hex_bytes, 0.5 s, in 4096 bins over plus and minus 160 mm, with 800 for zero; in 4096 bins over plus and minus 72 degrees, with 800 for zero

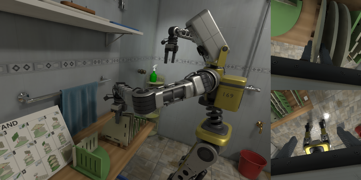R 257 81 1074, 0 100 0, 61 0 79, 110. L -65 432 783, 0 100 0, 42 0 91, 21. Base. Camera 602, 2 28 96, 100 -8 0

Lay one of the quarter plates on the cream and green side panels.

80080080080080080000080180079D800800800FFF800800800
